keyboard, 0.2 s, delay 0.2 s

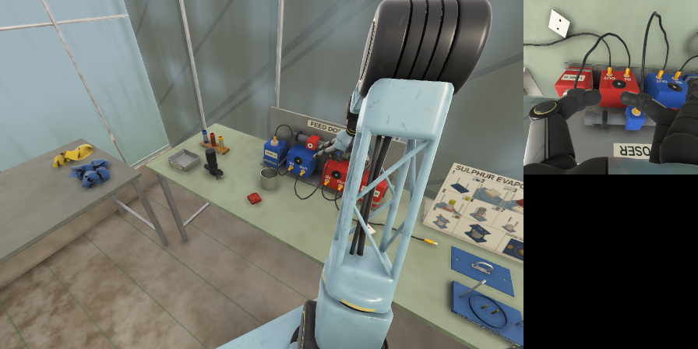R 354 585 748, 11 98 19, -85 -1 53, 29, tips 0 -27 158, 30 124 157, 0 25 160, -30 125 157. Base. Head -23 41. Camera 1704, 0 65 76, 100 0 0

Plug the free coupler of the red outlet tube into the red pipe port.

> d37 f5 s38 k1 e5 j1 x1
